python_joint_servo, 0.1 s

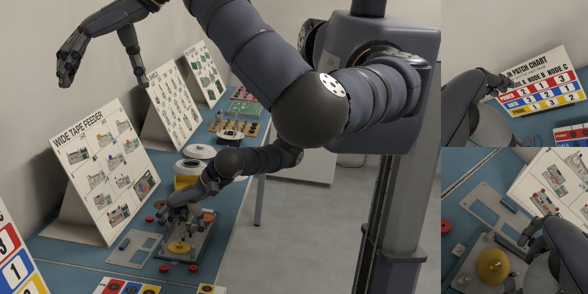R joints 4 12 -47 110 -22 -87 63, 411 -60 50, 1 0 -100, 96 -28 1, 30, tips 15 16 109, 16 78 110, 6 44 68, -10 40 60, -22 39 55. L joints 92 51 -58 103 70 -98 44, 560 255 503, 0 0 -100, -100 0 0, 96, tips 15 12 123, 21 -106 124, 4 -106 125, -13 -107 122, -28 -104 102. Torso joints 862. Base. Camera 475 1068 699, -12 -93 -35, -99 10 7
right.servo_j([0.073, 0.207, -0.824, 1.923, -0.389, -1.527, 1.101])
right.gripper.move(0.030)
right.move_thumb(0.015, 0.016, 0.109)
right.move_index(0.016, 0.078, 0.110)
right.move_middle(0.006, 0.044, 0.068)
right.move_ring(-0.010, 0.040, 0.060)
right.move_little(-0.022, 0.039, 0.055)
left.servo_j([1.599, 0.889, -1.007, 1.797, 1.218, -1.708, 0.775])
left.gripper.move(0.096)
left.move_thumb(0.015, 0.012, 0.123)
left.move_index(0.021, -0.106, 0.124)
left.move_middle(0.004, -0.106, 0.125)
left.move_ring(-0.013, -0.107, 0.122)
left.move_little(-0.028, -0.104, 0.102)
torso.move(0.862)
base.move(0.000, 0.000, 0.000)

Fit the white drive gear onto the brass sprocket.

right.servo_j([0.046, 0.329, -0.751, 2.032, -0.298, -1.523, 1.066])
right.gripper.move(0.033)
right.move_thumb(0.015, 0.014, 0.109)
right.move_index(0.015, 0.080, 0.111)
right.move_middle(0.006, 0.044, 0.074)
right.move_ring(-0.010, 0.041, 0.062)
right.move_little(-0.022, 0.039, 0.057)
left.servo_j([1.602, 0.887, -1.006, 1.798, 1.218, -1.712, 0.777])
